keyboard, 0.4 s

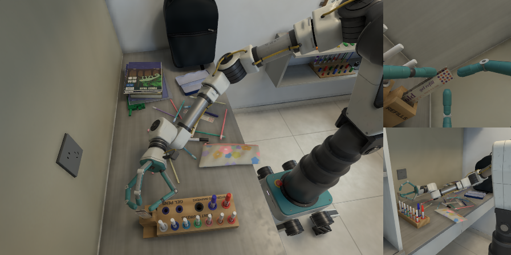R -155 544 130, -12 -3 -99, -86 -49 12, 39, tips 0 -26 168, 22 13 167, -22 13 168. Base. Camera 697, -2 79 61, 100 3 0

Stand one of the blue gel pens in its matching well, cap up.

> d4 r6 w28
